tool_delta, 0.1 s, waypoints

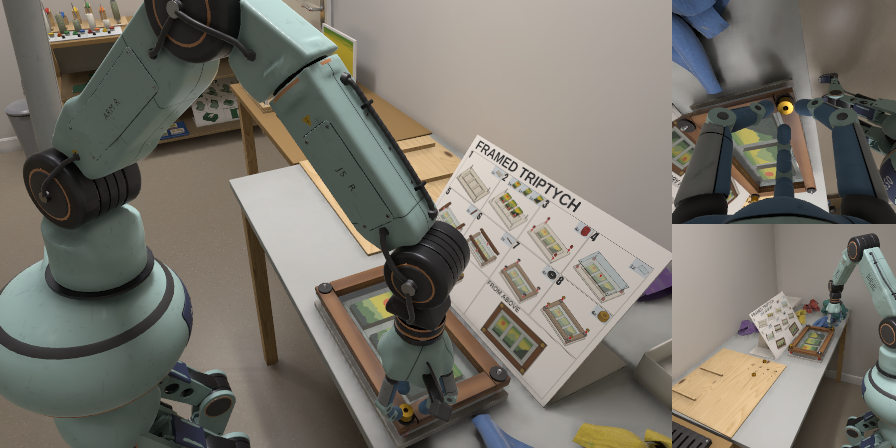R 97 582 379, 1 100 0, -94 1 35, 29, tips 0 -22 147, 20 11 147, -19 11 147. Base. Camera 1478, 0 59 81, 100 1 0

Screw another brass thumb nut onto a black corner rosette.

R482539490500500484505t500497500i502501500m498501500 B500500500
